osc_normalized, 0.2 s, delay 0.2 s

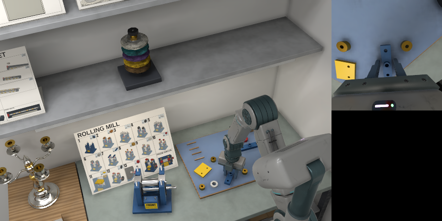R 482 12 24, 0 0 -100, -70 -71 0, 38. Base. Camera -442 553 1417, 71 -20 -68, -33 -94 -6

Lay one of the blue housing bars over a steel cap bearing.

[0.000, 0.000, 0.028, 0.000, 0.000, 0.000, 0.99, 0.000, 0.000, 0.000]
